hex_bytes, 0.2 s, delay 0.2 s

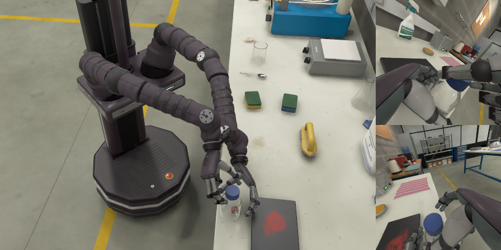R 136 1075 747, 56 71 -42, -60 0 -80, 80, tips 15 -5 139, 24 89 140, 7 89 140, -9 32 70, -22 31 62. L 144 1149 747, -52 42 -74, -82 0 58, 110, tips 15 21 139, 22 -105 140, 4 -105 141, -12 -105 136, -28 -107 120. Camera 1209, -1 71 70, 100 1 0

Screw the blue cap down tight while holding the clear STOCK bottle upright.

8027E769D8008008004C88008008008008008008008008008008008008008008007D68066A4800800800080800800800800800800800800800800800800800800800
